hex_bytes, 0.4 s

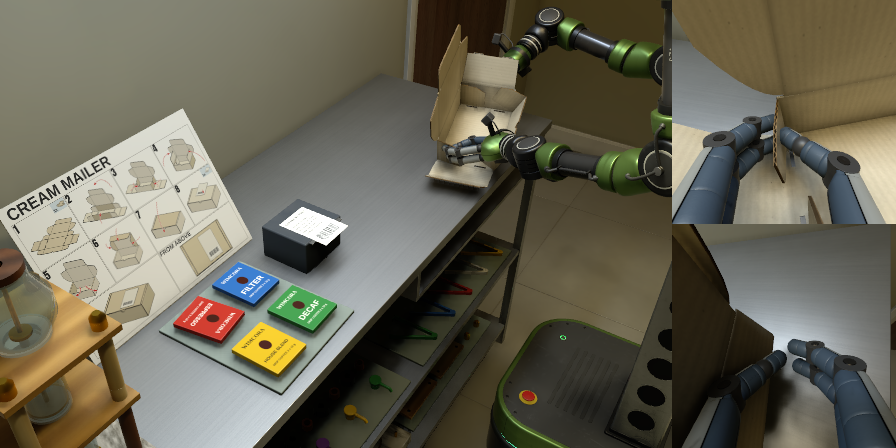R 372 796 1668, -70 71 3, 24 20 95, 3, tips 0 -6 145, 12 12 147, -12 16 147. L 275 844 1442, -80 36 49, 51 -4 86, 0, tips 0 2 142, 12 -14 148, -12 -9 146. Base. Camera 891, 0 59 80, 100 0 0

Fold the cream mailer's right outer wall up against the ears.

79DADF7B76AF7CD7406998006127C280091080080091A7FC8378167F27FE5F57CEFFF800800800800800800800800800800800800
